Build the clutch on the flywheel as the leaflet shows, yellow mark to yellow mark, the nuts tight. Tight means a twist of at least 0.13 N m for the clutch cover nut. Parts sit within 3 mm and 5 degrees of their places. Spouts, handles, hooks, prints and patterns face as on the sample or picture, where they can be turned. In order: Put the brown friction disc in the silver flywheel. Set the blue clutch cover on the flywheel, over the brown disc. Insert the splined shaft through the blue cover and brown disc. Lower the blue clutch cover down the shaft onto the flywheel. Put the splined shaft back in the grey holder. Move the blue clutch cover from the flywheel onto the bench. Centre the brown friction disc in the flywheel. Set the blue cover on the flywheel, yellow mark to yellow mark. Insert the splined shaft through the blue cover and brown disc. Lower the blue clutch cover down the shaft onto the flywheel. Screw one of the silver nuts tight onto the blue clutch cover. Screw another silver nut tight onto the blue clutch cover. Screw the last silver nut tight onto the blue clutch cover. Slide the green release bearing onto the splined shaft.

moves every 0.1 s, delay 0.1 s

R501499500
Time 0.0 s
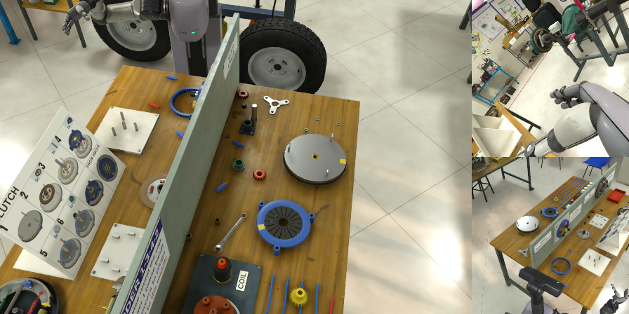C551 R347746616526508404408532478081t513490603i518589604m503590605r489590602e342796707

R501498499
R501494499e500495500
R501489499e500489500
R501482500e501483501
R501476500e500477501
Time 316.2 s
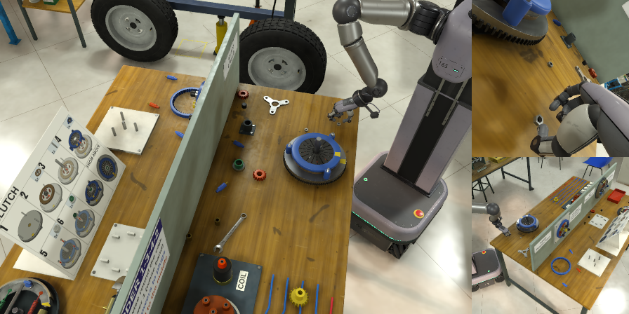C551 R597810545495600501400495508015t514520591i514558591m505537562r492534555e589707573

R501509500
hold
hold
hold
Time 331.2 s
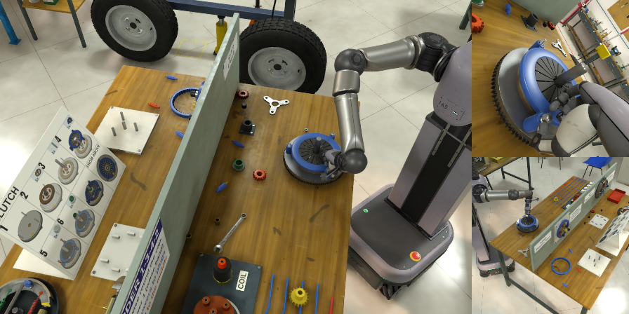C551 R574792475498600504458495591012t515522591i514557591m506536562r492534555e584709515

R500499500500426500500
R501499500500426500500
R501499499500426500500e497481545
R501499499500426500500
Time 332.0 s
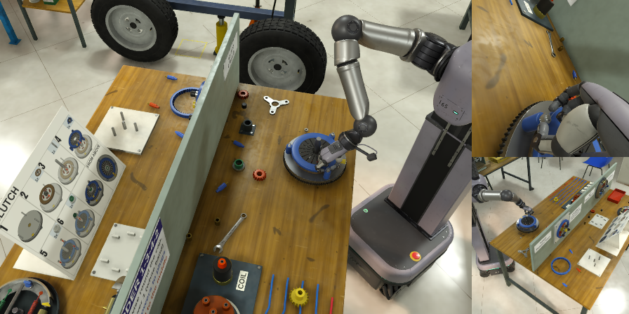C551 R573792474496600498412496453012t515522591i514557591m506536562r492534555e583697543

R502499498500425500500t500501500
R502499498499425500500t500503499i501497499
R502499499500429500500t500503500i500497500
R502499501500447499500t500504500i501496500
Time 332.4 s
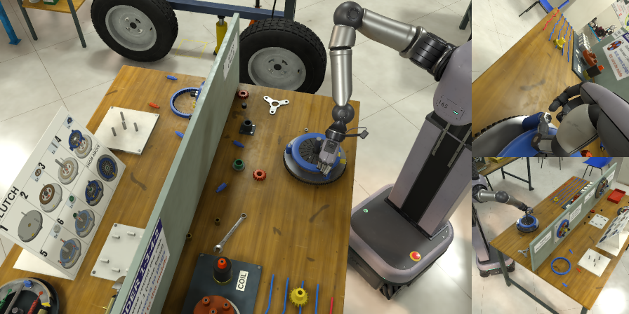C551 R573792473498600495474495404010t515524590i515555591m506536562r492534555e585694547

R502499501501468499500t500500501i500496501
R502499501500488499500t500498500i501496500
R502499500500503500500i500495500
R501499500500526500500i501495500
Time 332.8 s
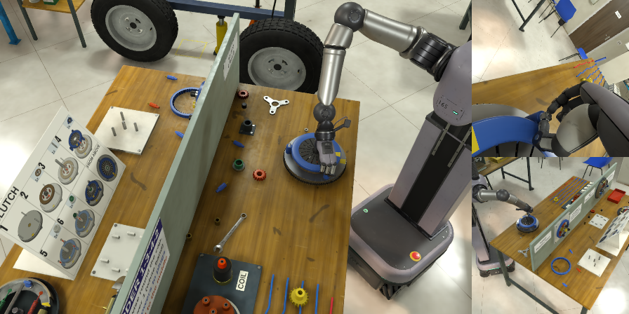C551 R574792474500600495509495401007t515524591i515550592m506536562r492534555e585694545

R501499500500548500500t500501499i500499499
R501499501500564500500t500504499i500498498m500500499r500500499e499510514
R501499502500571500500t501507498i501496497m500500497r500500497
R502500503500574500500t501507497i501495497
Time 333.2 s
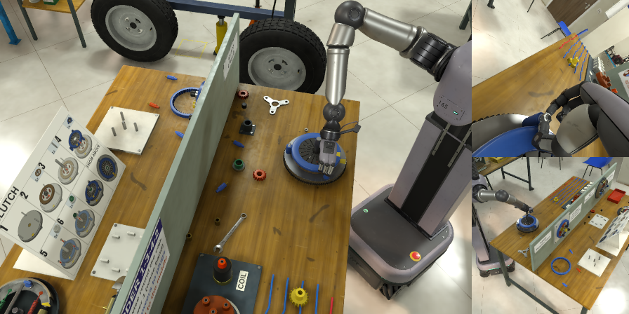C551 R574791473498600495462495408005t514525590i515549591m506536562r492534555e585695548

R502500503500575500500t501508497i501494497m500500497
R502500502501575501500m500500497r500500498
R502499501501575501500i501494498r500500498
R503499501501575501500m500500497r500500498e497517444
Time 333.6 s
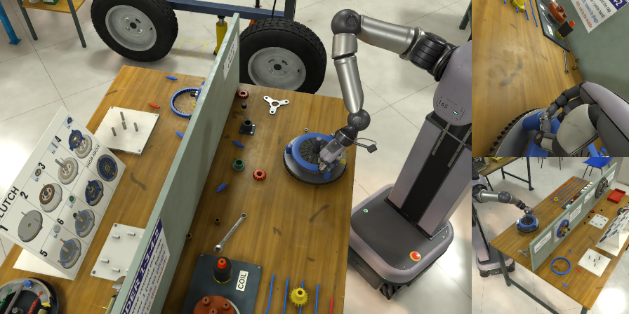C551 R573792474496600498406496465003t514526590i516548590m506537558r492534552e582700536

R503500500500575501500r500500498
R503500500500575501500
R503500499500575500500m500500498r500500498
R503500499500575500500
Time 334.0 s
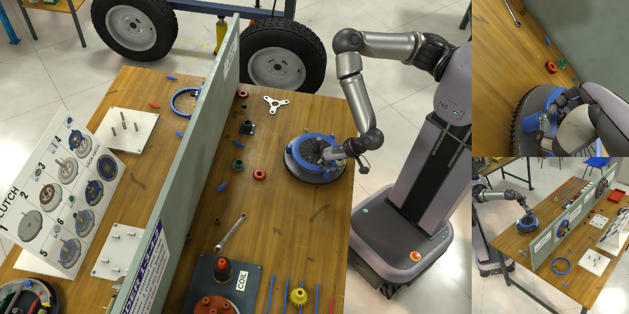C551 R574791475496600502410495544003t514526590i516547591m506537555r492534550e582706521

R503500498500575500500
R502500498500575500500t502507497m500501499r500501499
R502500498501575500500e504518483
R501500498500575500500
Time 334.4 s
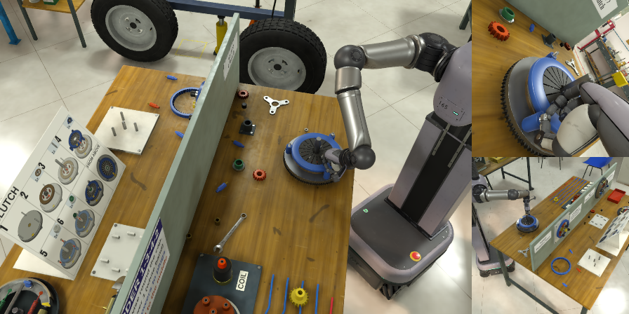C551 R575791475498600505471495596003t513526590i516547591m506537554r492535548e584713514

R501500497500575500500
R500500497500576500500m500500499r500501499
R500500498500576500500
R499500498500576500500
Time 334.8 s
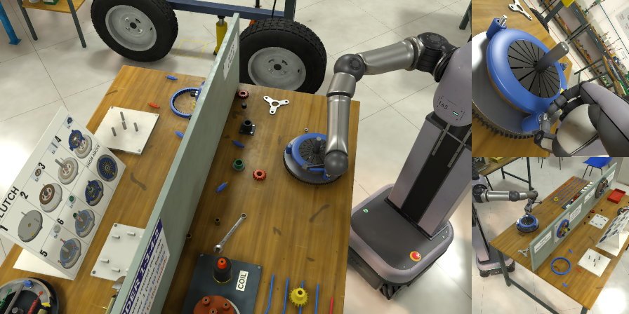C551 R575792474503600505559494581004t514526590i516547591m506538553r492536547e583718514

R499500498500575501500
R498500499500576501500
R498500499500576501500e492505556
R498500500499576500500
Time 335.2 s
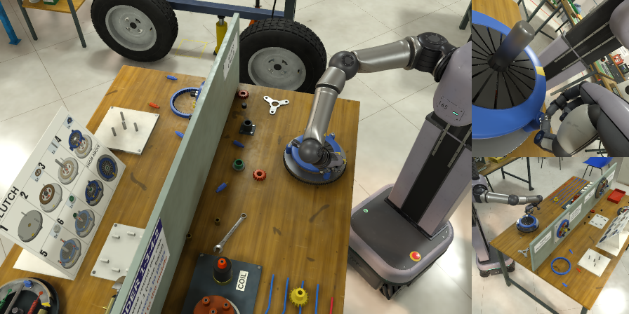C551 R575792473504600501599495513004t513526590i516547591m506537552r492536547e580720527

R498500500499572500500
R498499500499553500500
R499499500499532500500
hold
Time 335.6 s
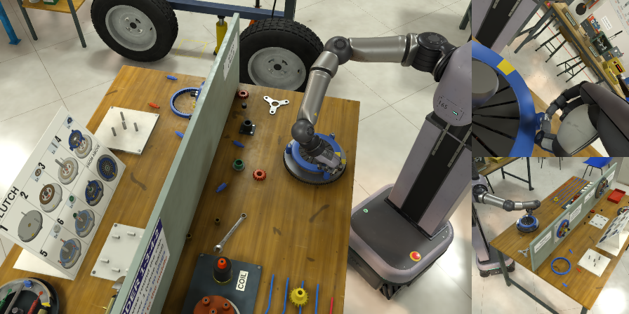C551 R575792473505600498587495452003t513527590i516548591m506537552r492536547e580720543

hold
hold
hold
R500500500500501500500t502503499i501497499
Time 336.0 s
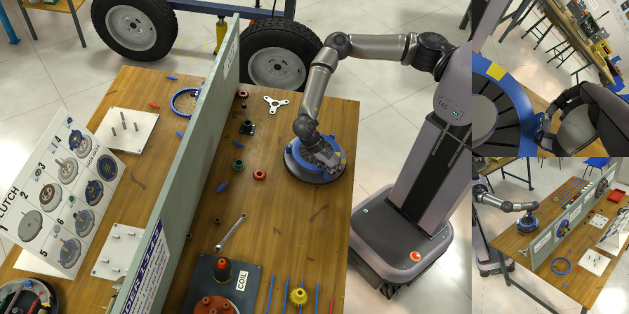C551 R575792473504600497585495448003t514527590i516548591m506537552r492536547e580719545

Rt499500500i500499500
R500500500500499500500t500498500i500502500
R500500500500492500500t500497500i500503500
R501500500500472501500t500495501i499504500
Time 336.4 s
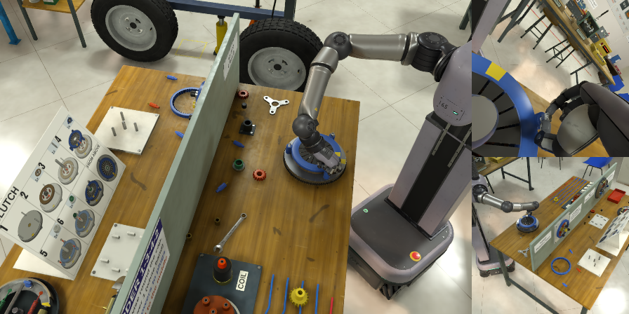C551 R574792473505600497585495448005t513526590i516550592m506537552r492536547e580720544

R502500499500452501500t500496500i499506500m500499502r500499502
R502500499500437500500t501499500i499506499m500499506r500499504
R503499499500430500500i500504500m500499507r500499504
R503498500501427500500i500501500m500499506r500499505
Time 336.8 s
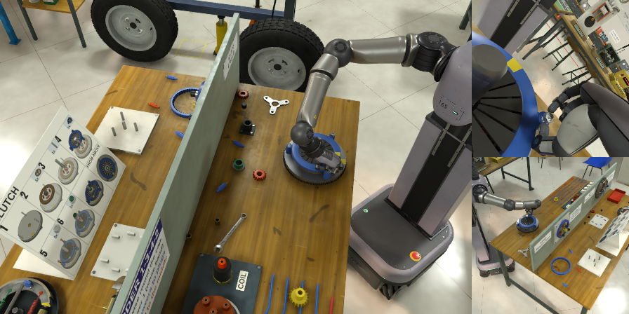C551 R575792473505600500600495505012t514522590i515557591m506536557r492535550e580721529

R503498501501427500500m499500504r500499504
R502498501501426500500m499501503r500499504
R501498501501427500500
R501499501501426500500
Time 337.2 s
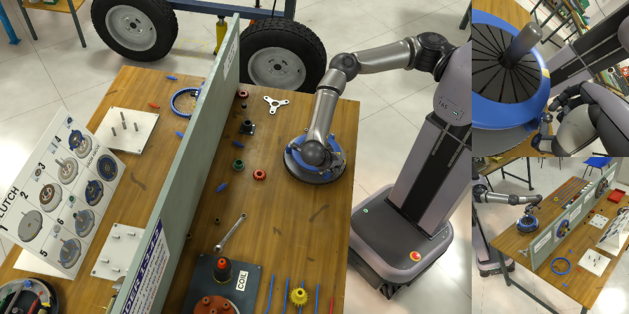C551 R575792474503600503573495568011t514523590i515556591m505536562r492534555e583719516

R501499501501427500500
R501499501500427500500
R501499501500427500500
R500499501500427500500
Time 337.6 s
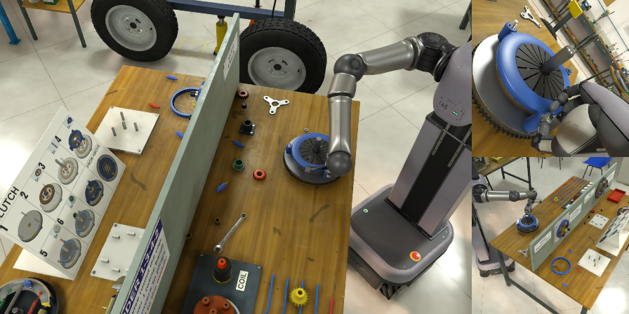C551 R575792474500600505501495600011t514523590i515556591m505537562r492534555e584713513

R500498501501427500500
R500499501501427500500
R500499500501426500500e496477530
R500499500500426500500
